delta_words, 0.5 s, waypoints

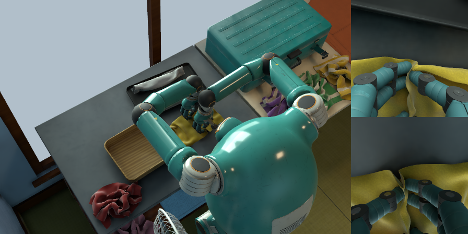R 152 1668 967, -2 100 -1, -80 -2 -61, 0, tips 0 -14 145, 12 1 146, -12 2 146. L 101 1668 1039, -2 100 0, 80 2 60, 0, tips 0 8 144, 12 -5 146, -12 -7 146. Base. Camera 2466, 2 85 52, 100 -2 0

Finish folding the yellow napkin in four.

R right 1 up 38 near 1 tipaway 2 cw 1 tipleft 2 open 1t500523488i500482490m500481490 L left 2 up 39 near 1 tipaway 0t500478487i500519490m500520490 B500500500
